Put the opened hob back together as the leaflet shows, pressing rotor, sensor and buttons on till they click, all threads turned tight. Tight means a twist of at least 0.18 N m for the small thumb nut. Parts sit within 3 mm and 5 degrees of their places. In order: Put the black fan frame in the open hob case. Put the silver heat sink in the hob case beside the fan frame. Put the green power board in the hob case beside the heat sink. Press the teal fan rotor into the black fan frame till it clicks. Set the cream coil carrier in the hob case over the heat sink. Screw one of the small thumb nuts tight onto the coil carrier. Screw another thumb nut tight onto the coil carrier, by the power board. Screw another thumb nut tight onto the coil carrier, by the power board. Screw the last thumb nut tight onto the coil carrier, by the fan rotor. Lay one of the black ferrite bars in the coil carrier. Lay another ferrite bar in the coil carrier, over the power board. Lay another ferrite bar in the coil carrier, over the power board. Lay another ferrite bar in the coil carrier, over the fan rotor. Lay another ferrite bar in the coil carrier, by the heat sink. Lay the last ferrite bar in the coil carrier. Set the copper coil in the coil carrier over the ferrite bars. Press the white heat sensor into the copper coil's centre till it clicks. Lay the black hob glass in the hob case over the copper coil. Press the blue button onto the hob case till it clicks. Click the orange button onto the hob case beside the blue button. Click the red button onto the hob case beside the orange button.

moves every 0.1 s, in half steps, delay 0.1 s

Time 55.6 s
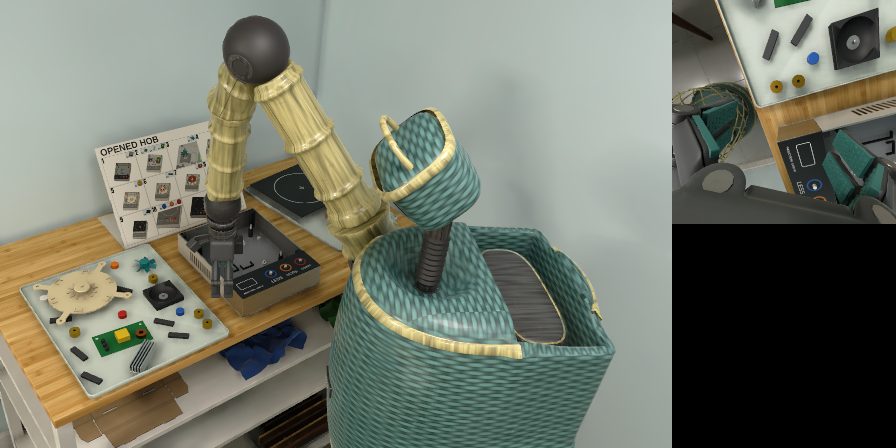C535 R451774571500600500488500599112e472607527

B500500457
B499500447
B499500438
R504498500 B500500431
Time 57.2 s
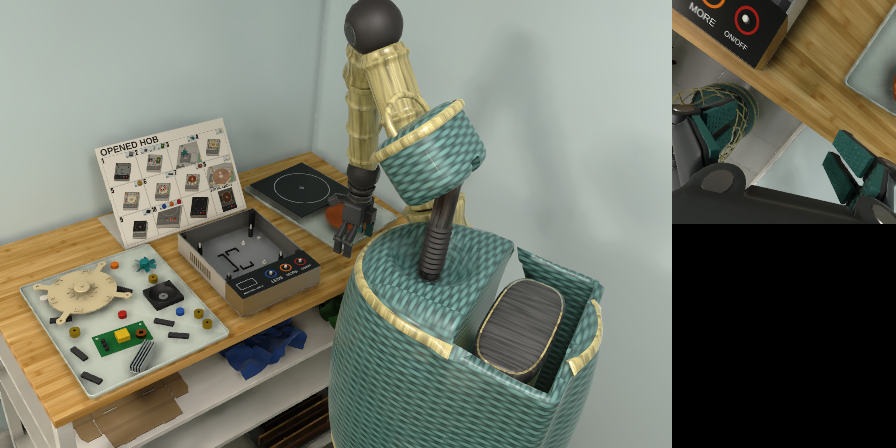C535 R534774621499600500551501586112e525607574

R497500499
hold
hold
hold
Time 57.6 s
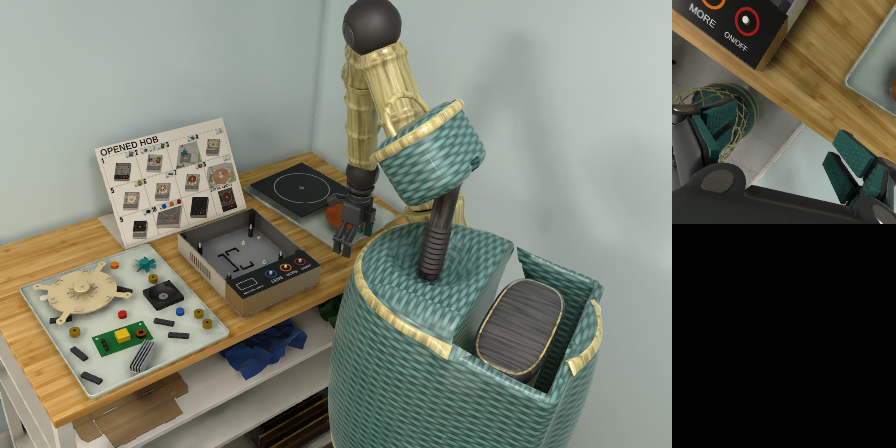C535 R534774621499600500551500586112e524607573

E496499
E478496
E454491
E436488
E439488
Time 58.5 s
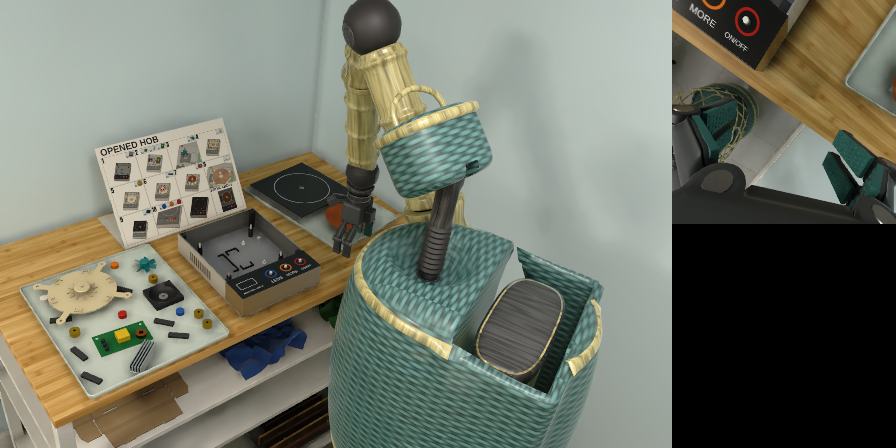C535 R534774621499600500551500586112e524607573

hold
hold
hold
R494484498
R481472494500502500500
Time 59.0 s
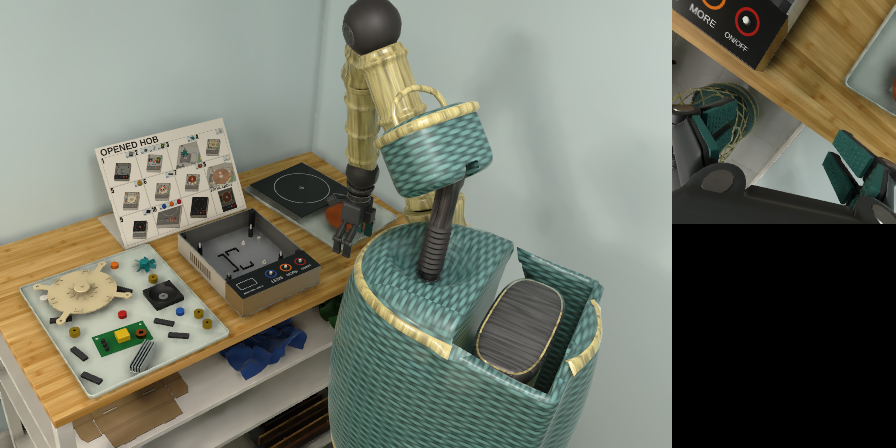C535 R534774621499600500551500586112e524607573

R452476486500504500500
R422492478500506500486
R399506474500508500500e423526433
R386514474500508500500
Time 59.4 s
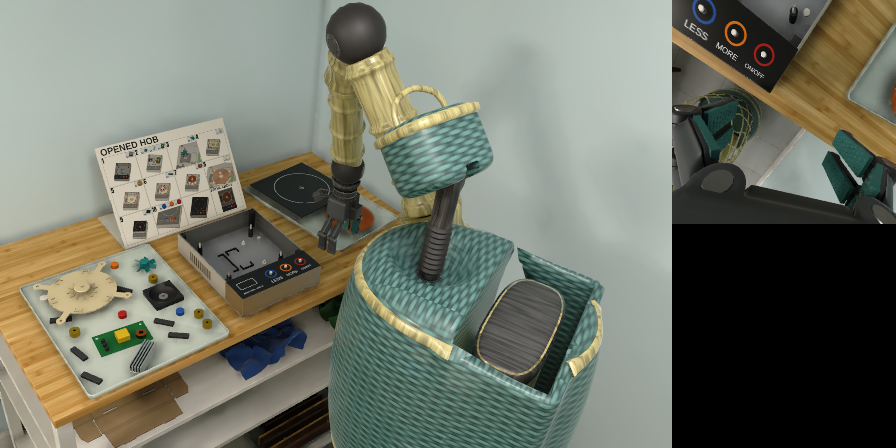C535 R521770617500600500554500584106e516607561

R381518470500508500500
R381518467500508500500e457524461
R381520470500510503500e485510493
R383520472500510503500e490508502
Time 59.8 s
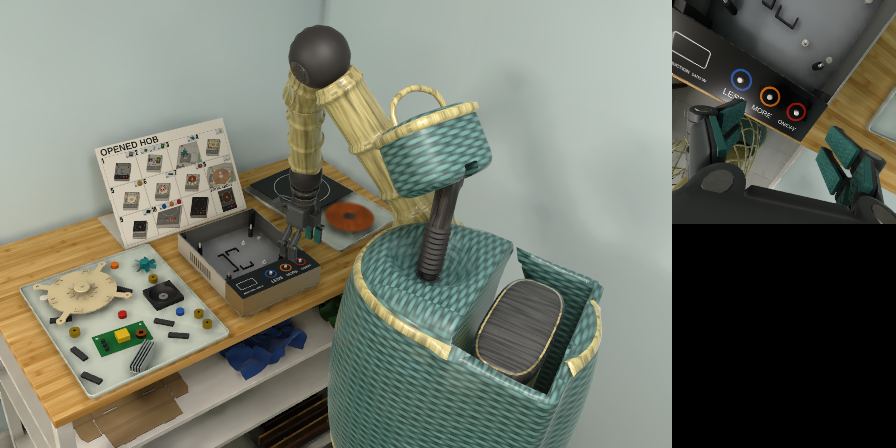C535 R495774610501600500560499580098e500615547

R381520470499508502500e488512508
R377518469499508502500e482516506
R378518471500510503500e481518510
R381518470500510503500e482520519
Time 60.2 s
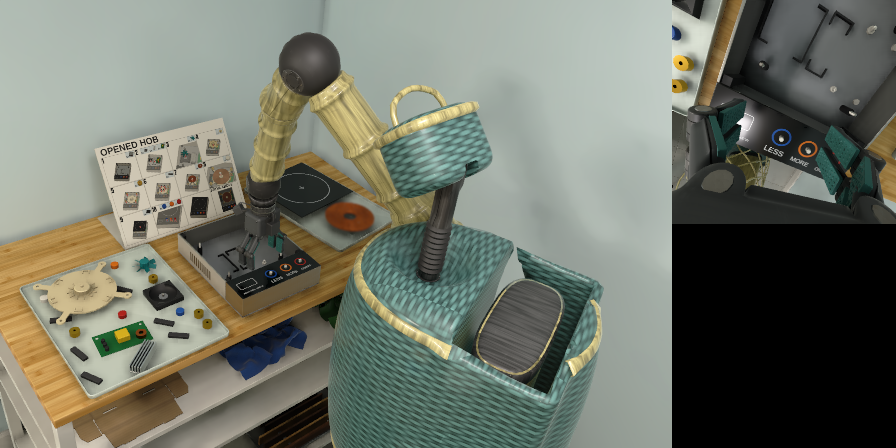C535 R469779604501600500565499576098e495618546

R383518471500508503500e476524516
R380518472500508503500e473528519
R378520468499508502500e470534520
R380520469499510502500e469536524
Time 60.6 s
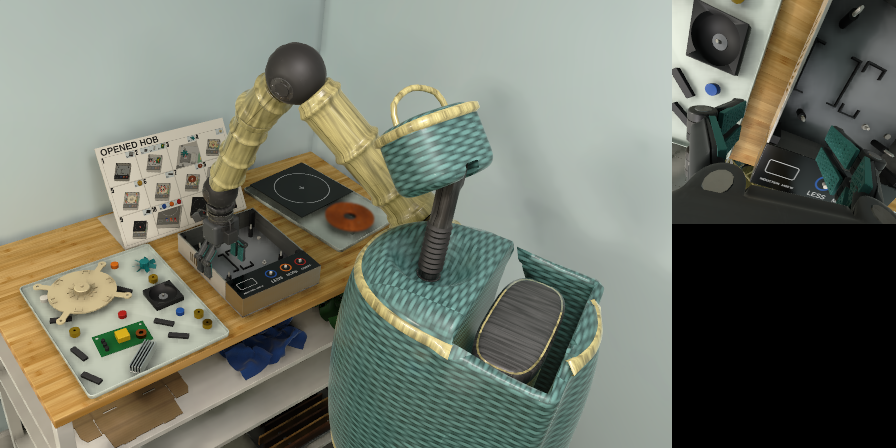C535 R447782598501600501570499572098e489624547

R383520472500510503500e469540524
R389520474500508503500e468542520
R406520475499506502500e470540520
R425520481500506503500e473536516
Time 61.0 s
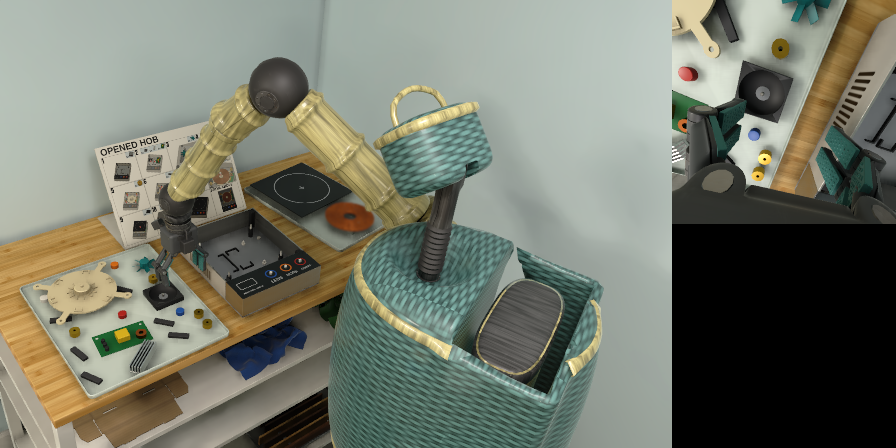C535 R419787591501600500575499566098e481634551

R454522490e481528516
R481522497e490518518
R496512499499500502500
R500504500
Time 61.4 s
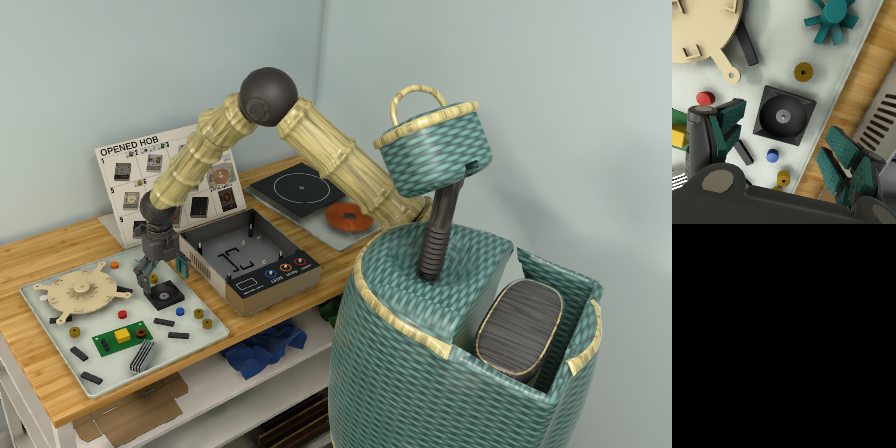C535 R410792588501600500576499565098e476640554

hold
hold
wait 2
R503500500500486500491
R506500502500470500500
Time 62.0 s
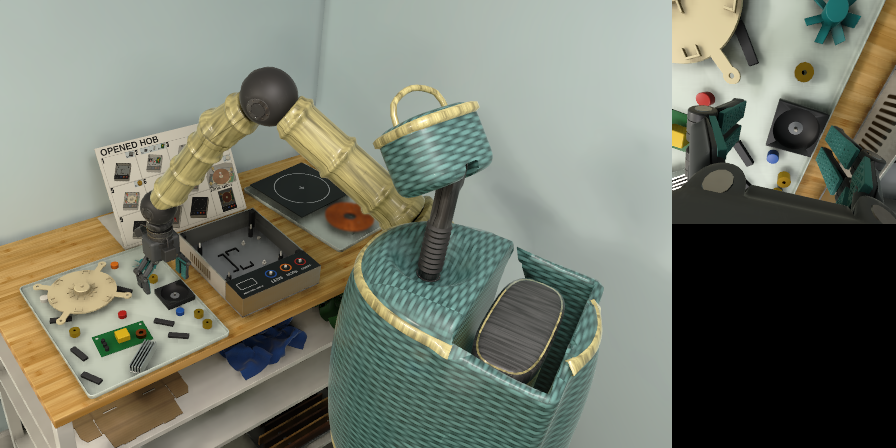C535 R410792589500600500576500565098e476641555

R509502505500456500500
R512504505500448500500
R513504503500444500500
R513502503500444500500
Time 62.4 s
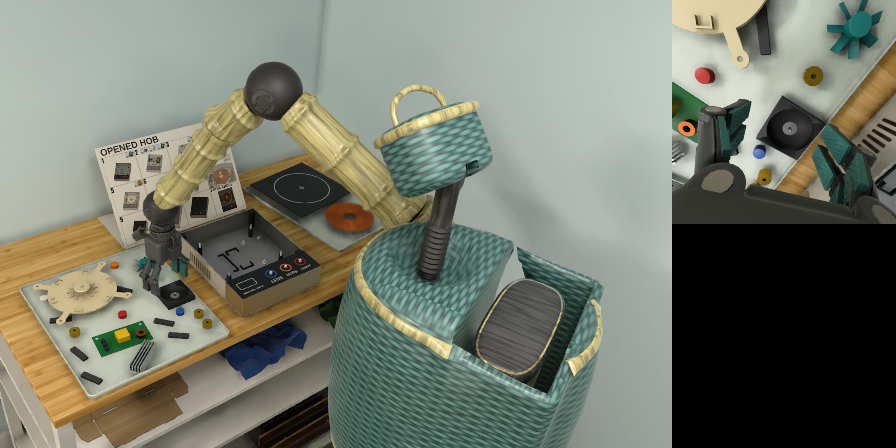C535 R412792589500600500553500585089e479640561

R512502505500444500500
R512504505500444500500
R512504502500442500500
R512504505500444500500
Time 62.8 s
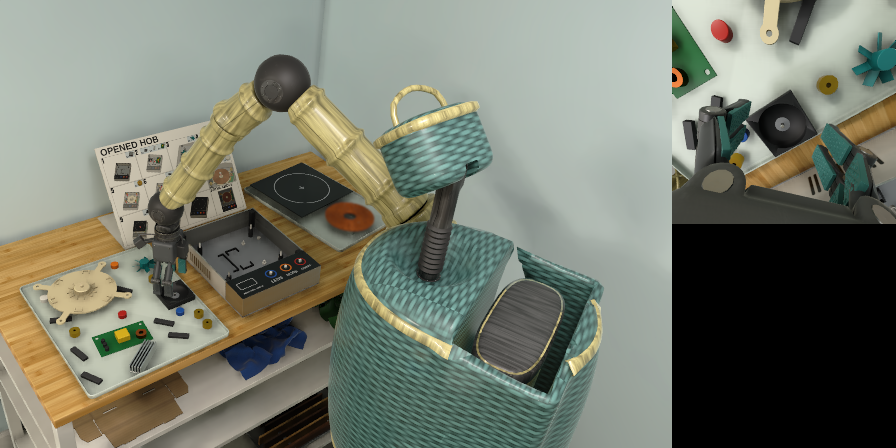C535 R414793590500600500517500598089e482639570

R512502505498444499500
R512502505498444499500
R513504503500444500500
R512504502499446502500
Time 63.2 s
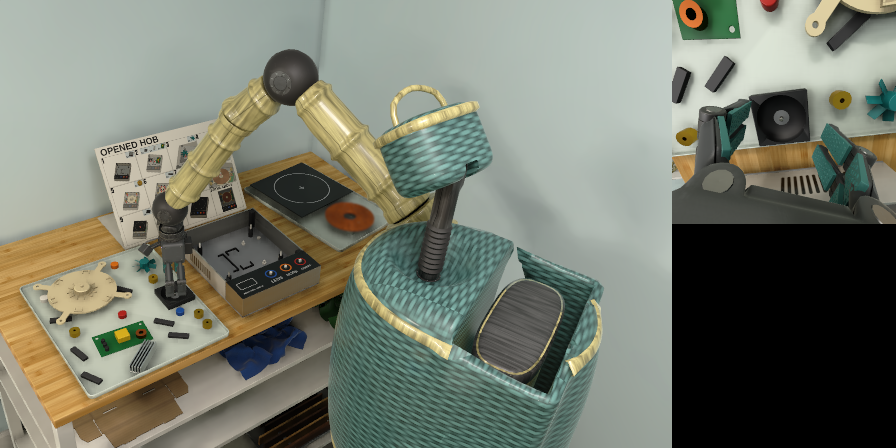C535 R417794591500600500468500595089e486640579

R509502502499456502500
R507502504500468500500
R504502501501482498500
hold
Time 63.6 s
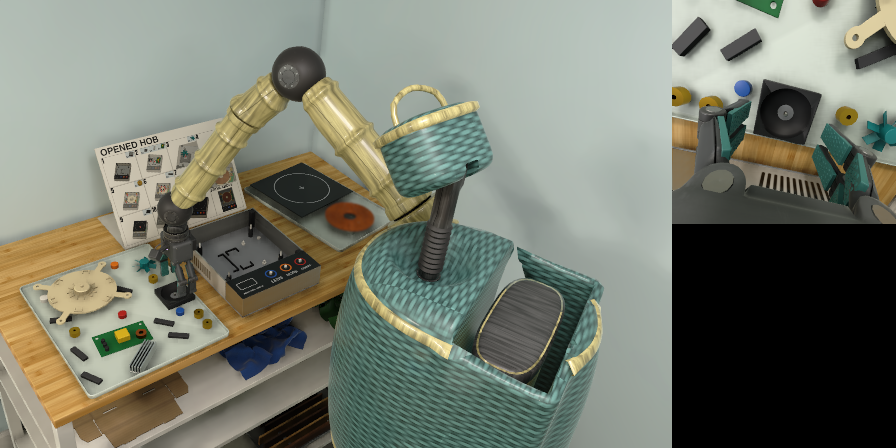C535 R419795592500600500438500578089e490640587

hold
hold
hold
R498514499499502502500
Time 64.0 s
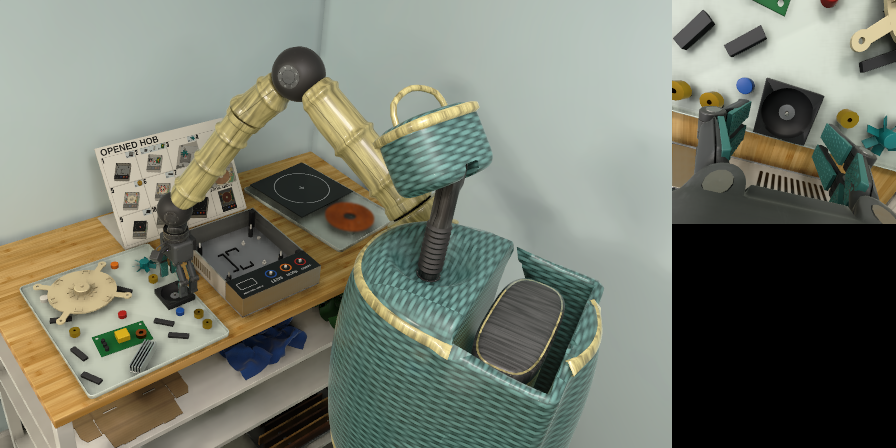C535 R419795592500600501436500577089e490641587

R500526497
R500532497
R498526499
R500516500
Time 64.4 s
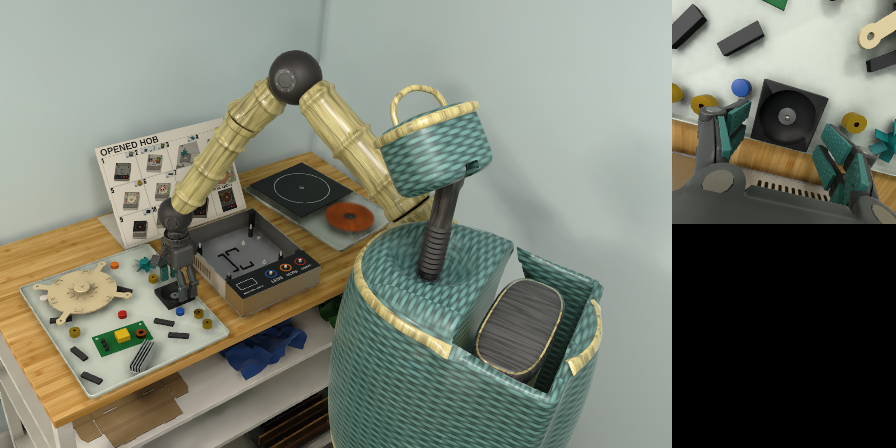C535 R419799592500600500437500577089e488644587

hold
hold
R500498500500500500486
hold
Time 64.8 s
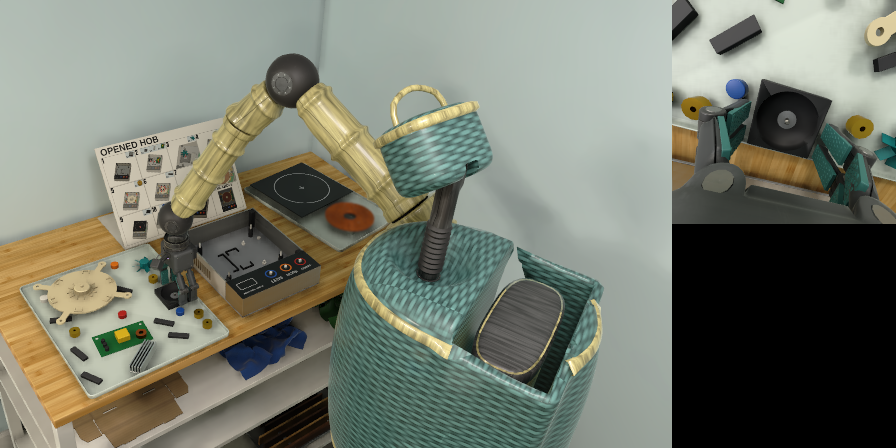C535 R419801592500600500437500577089e487645587

hold
hold
hold
R501500498500500500494
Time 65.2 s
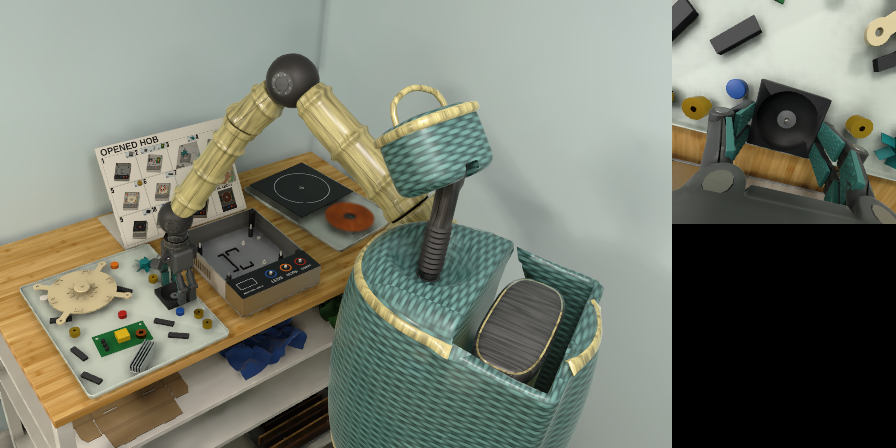C535 R419801592500600500437500577080e487645588

hold
hold
R500482500
R503460505
R518438523
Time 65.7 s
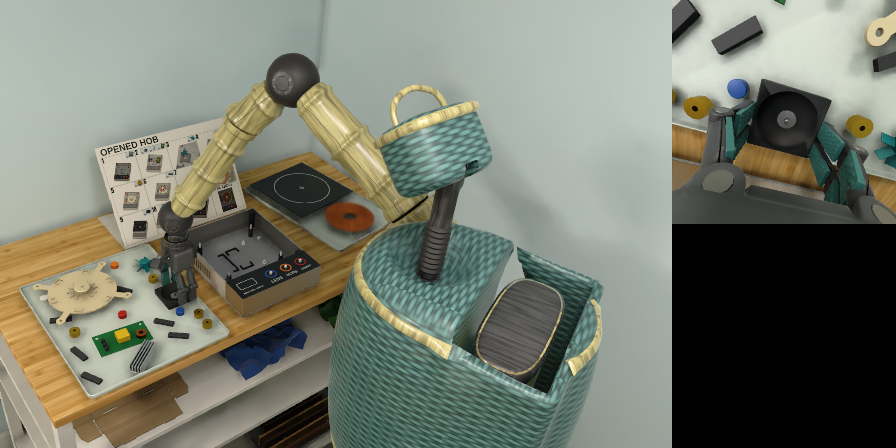C535 R419800592500600500437500577080e488644587

R533430541
R548434564
R559446579
R565456584
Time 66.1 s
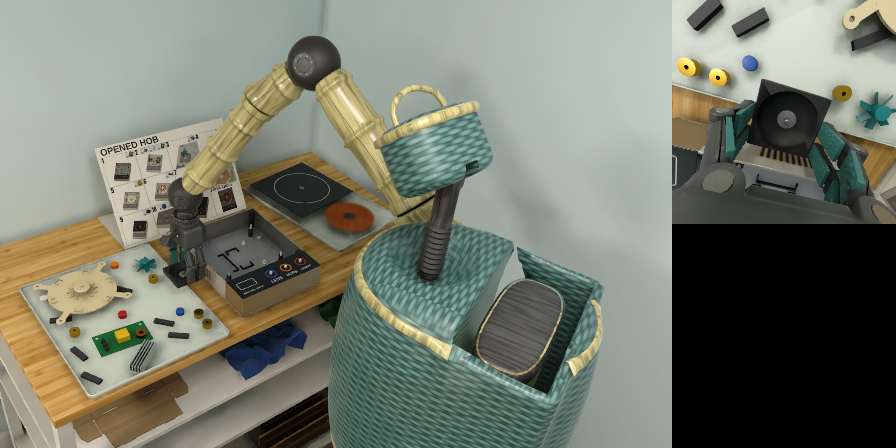C535 R426786601499600500437500577080e500634592

R564462583
R557472575
R546482560500502500500
R530498539
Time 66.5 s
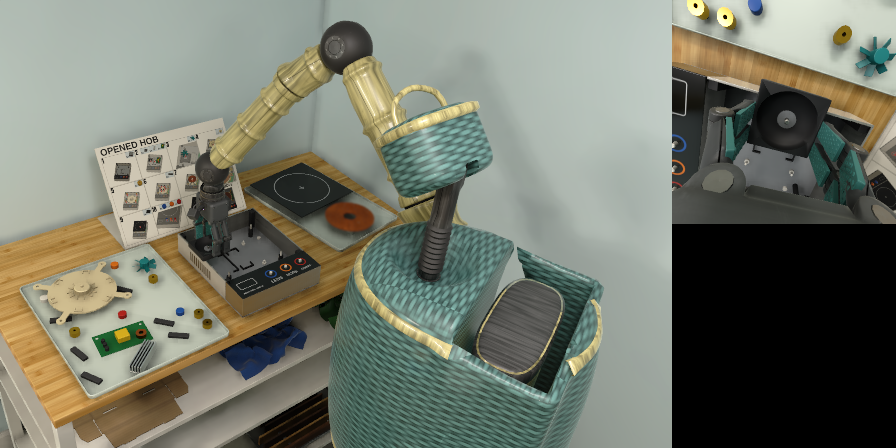C535 R439778619499600499437500577080e516629603

R514510520501500498500
R505516507
R500516500
hold
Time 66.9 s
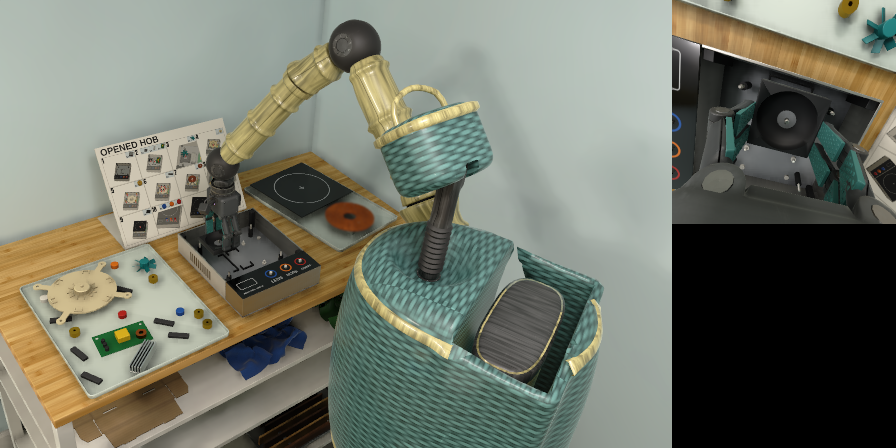C535 R444779625499600499437500578080e519630606

hold
hold
hold
R498500499
hold
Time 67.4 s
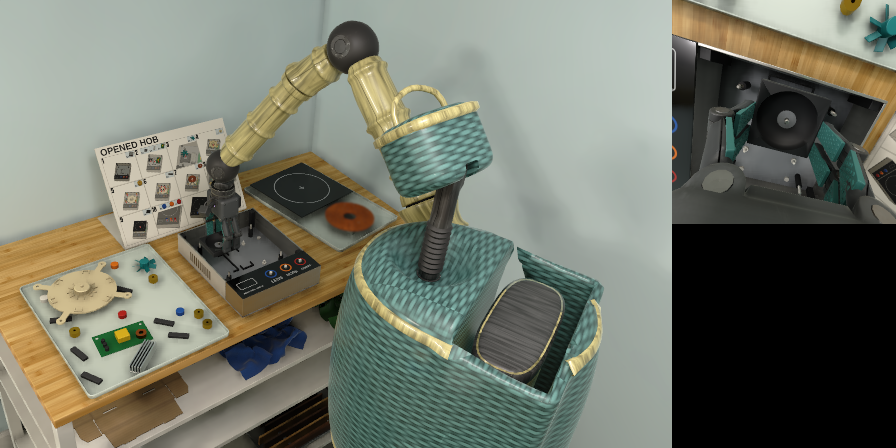C535 R444780625500600500437500578080e518630606

hold
hold
R500516497
R498536496
R497550497
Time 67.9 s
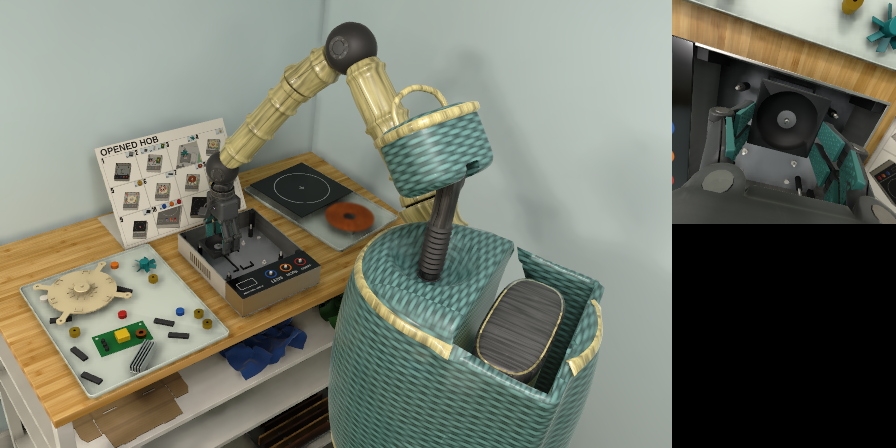C535 R444783624500600500437500578080e517631606

R498550499
R501538498
R500524500
R500512500
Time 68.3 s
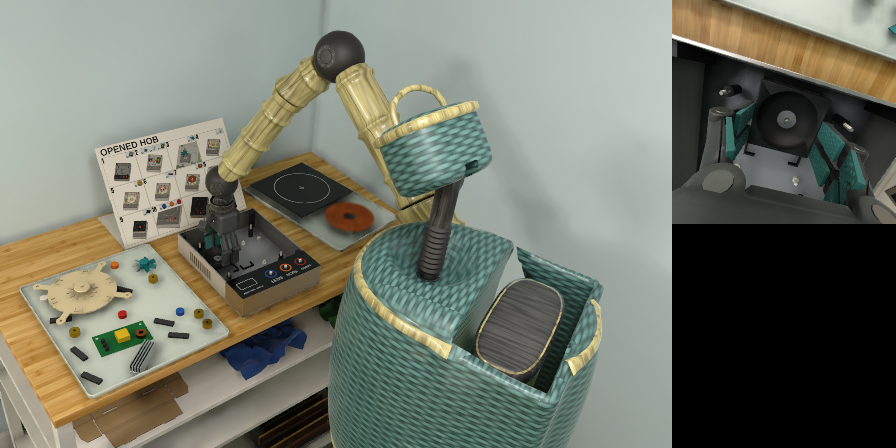C535 R443793624500600500437500578080e512637608

hold
hold
hold
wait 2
R501512498
